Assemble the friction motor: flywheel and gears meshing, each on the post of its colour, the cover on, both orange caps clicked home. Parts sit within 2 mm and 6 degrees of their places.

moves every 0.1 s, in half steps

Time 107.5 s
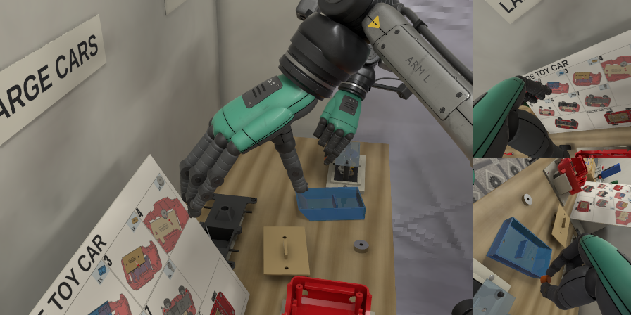C529 R547639496463593508479500402003t515534624i516558625m507545565r490542557l478541553e643603493 L501578371500600500599500516096t515512623i521394624m504394625r487393622l472396602e562554302

R569504549
R556506539
R533508524500500500500
R516512512
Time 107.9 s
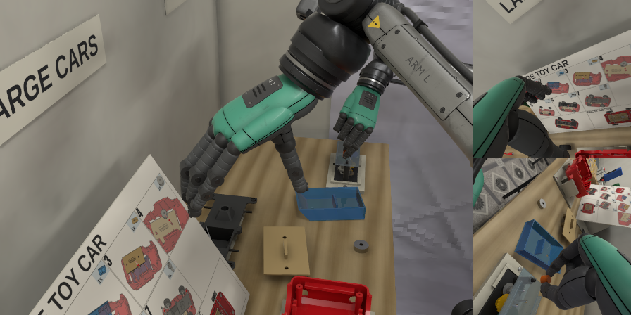C529 R557640503463593508479500402003t515534624i516558625m507545565r490542557l478541553e650602489 L501578371500600500599500516096t515512623i521394624m504394625r487393622l472396602e562554302

R504510503t502508498r500501500
R500504502
hold
hold
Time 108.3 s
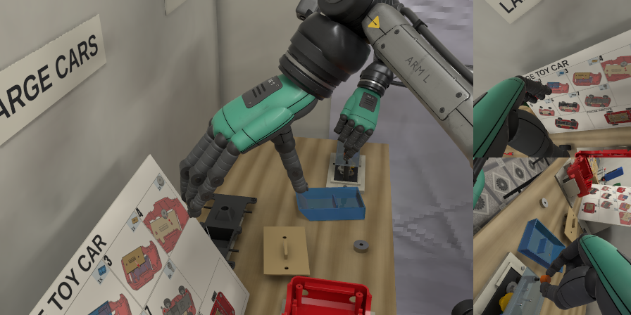C529 R557641503464593508479500402003t516534624i516559625m507545565r490543558l478541553e650602489 L501578371500600500599500516096t515512623i521394624m504394625r487393622l472396602e562554302

hold
R502504500498500500500
R504508501494500503500
R504508501
R502506502
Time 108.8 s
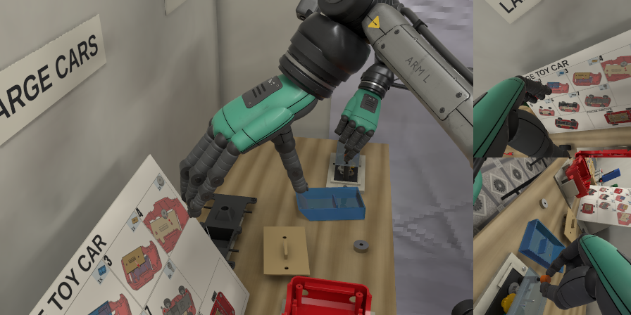C529 R558642504462593506479497402003t516534624i516559625m507545565r490543558l478541553e650603488 L501578371500600500599500516096t515512623i521394624m504394625r487393622l472396602e562554302

R500506500
R500508500
R500508498
R500506500
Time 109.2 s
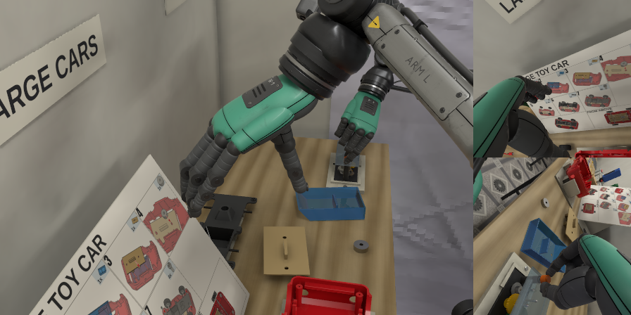C529 R558644503462593506479497402003t516534624i516559626m507545565r490543558l478541553e650603488 L501578371500600500599500516096t515512623i521394624m504394625r487393622l472396602e562554302

hold
hold
hold
Rt500504499i500496499
Rt499500500i500499500
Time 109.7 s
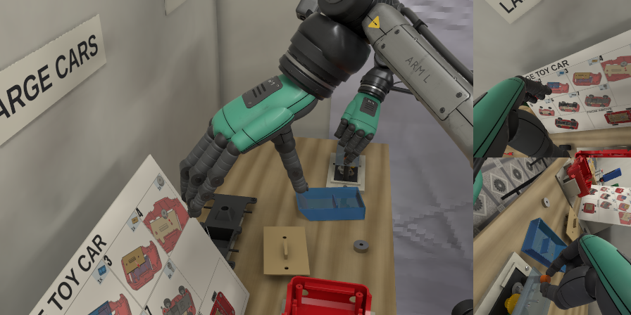C529 R557644504462593506479497402003t516534624i516559626m507545565r490543558l478541553e650604488 L501578371500600500599500516096t515512623i521394624m504394625r487393622l472396602e562554302

Rt500499500i500501500
Rt500498500i500501500
Rt501498500i500502500
Rt500497500i499503500
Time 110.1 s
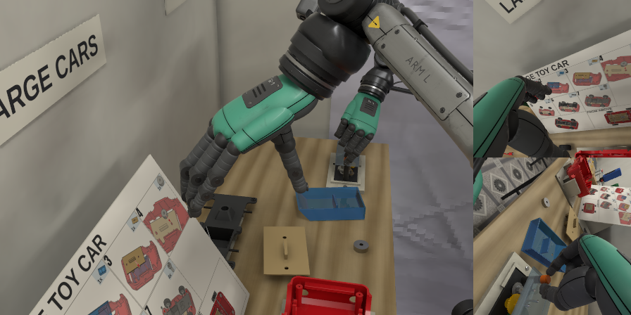C529 R557644504462593506479497402006t516532624i516561626m507545565r490543558l478541553e650604488 L501578371500600500599500516096t515512623i521394624m504394625r487393622l472396602e562554302

Rt500492500i499509500m500500502r500498502l500499502
Rm500501504r500498504l500499504
Rm500499506r500499503
Rm499500504r500500502l500500503
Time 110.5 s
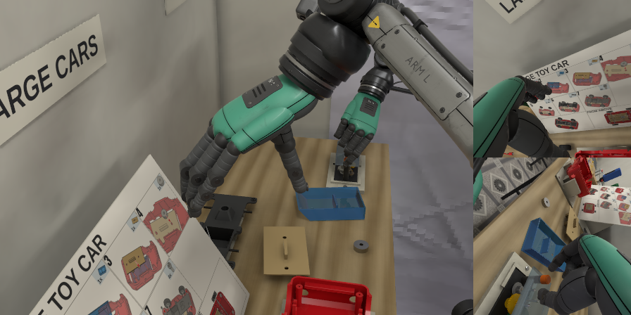C529 R557644504462593506479497402017t515524624i515569626m507545570r490541561l478540556e650604488 L501578371500600500599500516096t515512623i521394624m504394625r487393622l472396602e562554302

Rr500500502
Rm500500502l500500502
Rm500500502r500500502
Rr500500502l501500501
Rm500500502r500500502
R502496500r500500502
R502490500l500499501
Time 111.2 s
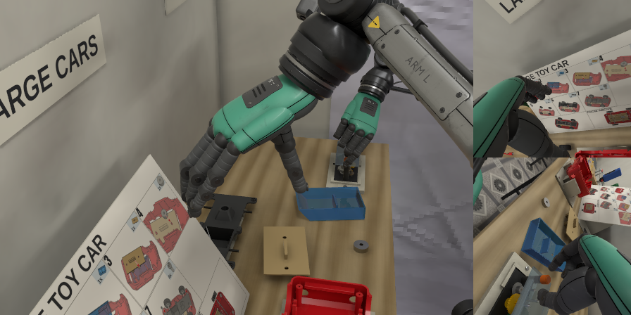C529 R558644504462593506479497402018t515524624i515570626m506544573r490541565l479540558e650604488 L501578371500600500599500516096t515512623i521394624m504394625r487393622l472396602e562554302

R500482498m500499501
R494472503
R487458512
R482460518498508498500l501500500
